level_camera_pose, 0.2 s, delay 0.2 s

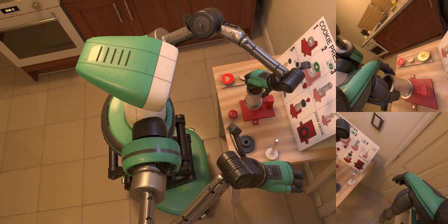R 126 845 200, 0 100 0, 100 0 10, 96, tips 15 -12 123, 21 106 124, 4 106 125, -13 107 122, -28 104 102. L 153 1061 594, -15 99 -3, 61 7 -79, 46, tips 15 -14 124, 23 -72 125, 6 -78 125, -10 -43 57, -21 -42 52. Base. Camera 1224, -16 88 44, 98 18 0
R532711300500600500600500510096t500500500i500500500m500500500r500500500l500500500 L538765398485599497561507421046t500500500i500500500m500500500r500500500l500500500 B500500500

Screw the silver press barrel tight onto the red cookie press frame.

L538765399485599497561507421031t499490499i500500501m500508498r500499499l500500499
